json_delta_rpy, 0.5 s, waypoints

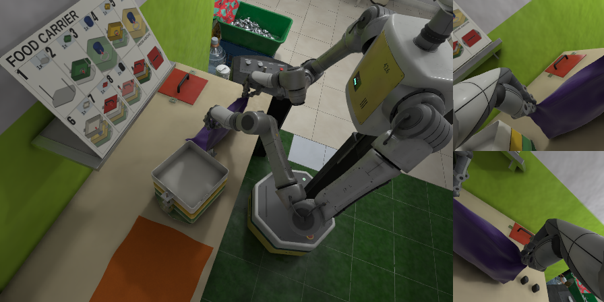R 475 -167 995, 27 -11 -96, 89 -36 29, 0, tips 17 41 134, 24 53 135, 6 51 135, -11 51 131. L 603 31 996, 25 -16 -96, -81 51 -29, 0, tips 17 -40 135, 24 -52 135, 6 -53 134, -11 -52 132. Base. Camera 616 692 1817, -7 -55 -83, -99 -7 14

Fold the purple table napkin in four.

{"right": {"position": {"x": -42.1, "y": 27.9, "z": -46.2}, "rotation": {"roll": 2.0, "pitch": 4.1, "yaw": 0.0}, "thumb": {"thumb_x": 1.1, "thumb_y": 16.7, "thumb_z": -5.9}, "index": {"index_x": -2.4, "index_y": -11.4, "index_z": -4.8}, "middle": {"middle_x": -0.2, "middle_y": -4.9, "middle_z": -2.6}, "ring": {"ring_x": 0.0, "ring_y": 0.4, "ring_z": 0.0}}, "left": {"position": {"x": -42.3, "y": 27.5, "z": -45.4}, "rotation": {"roll": 2.3, "pitch": 3.8, "yaw": 0.2}, "thumb": {"thumb_x": 2.4, "thumb_y": -21.2, "thumb_z": -7.5}, "index": {"index_x": -2.2, "index_y": 8.8, "index_z": -3.8}, "middle": {"middle_x": 0.2, "middle_y": 2.6, "middle_z": -1.5}, "ring": {"ring_x": 0.0, "ring_y": 0.1, "ring_z": 0.0}}, "base": {"forward": 0.1, "left": 0.1, "turn_left": 0.0}}
